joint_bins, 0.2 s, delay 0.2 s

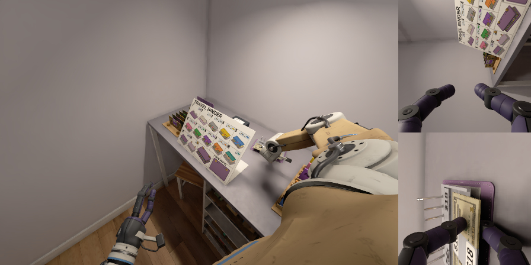R joints 34 72 -85 68 -26 -47 -18, 247 -772 26, 10 -76 -64, -13 63 -77, 0, tips 0 -5 143, 0 8 147. L joints 32 15 -97 102 43 -18 26, 366 -104 230, 66 -75 0, 0 0 -100, 24, tips 0 21 146, 0 -20 147. Torso joints 696. Base. Head -40 39. Camera 79 -58 667, 59 -50 -63, -65 -76 0

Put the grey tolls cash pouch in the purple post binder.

129 129 128 128 128 129 127 0 128 121 131 128 141 134 128 128 128 128 128 128 128 49 128 128 128 128 128 128 128 128 128 128 128 128
